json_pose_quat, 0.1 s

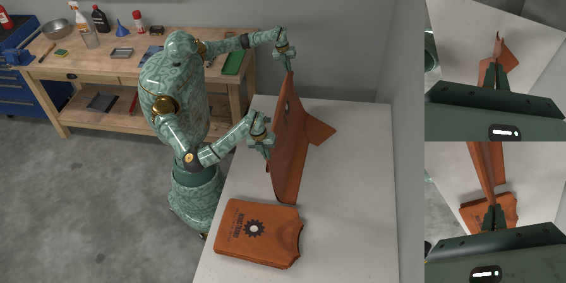R 538 -312 309, 21 0 -98, 98 1 21, 4. L 537 313 310, 21 0 -98, 98 -1 21, 5. Base. Camera 765 -1321 1486, -29 64 -71, 95 28 -14
{"right": {"position": [0.538, -0.312, 0.309], "rotation": [0.073, 0.701, 0.706, 0.075], "gripper": 0.004}, "left": {"position": [0.537, 0.313, 0.310], "rotation": [0.074, 0.707, 0.699, 0.077], "gripper": 0.005}, "base": [0.000, 0.000, 0.000]}

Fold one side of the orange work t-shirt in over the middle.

{"right": {"position": [0.533, -0.311, 0.326], "rotation": [0.083, 0.700, 0.704, 0.086], "gripper": 0.001}, "left": {"position": [0.532, 0.314, 0.326], "rotation": [0.085, 0.706, 0.698, 0.088], "gripper": 0.007}}
